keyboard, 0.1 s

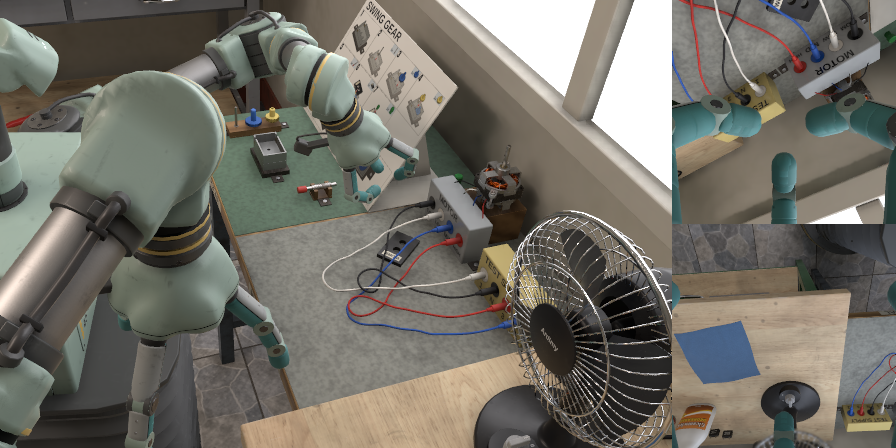R -96 484 368, -1 100 0, 24 0 97, 142, tips 0 -82 147, 71 41 147, -71 41 147. L 123 653 883, 49 84 23, -34 -5 94, 33, tips 0 24 133, 22 -13 132, -21 -12 133. Camera 881, 4 65 76, 100 -7 0

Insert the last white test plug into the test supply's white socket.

L> w1
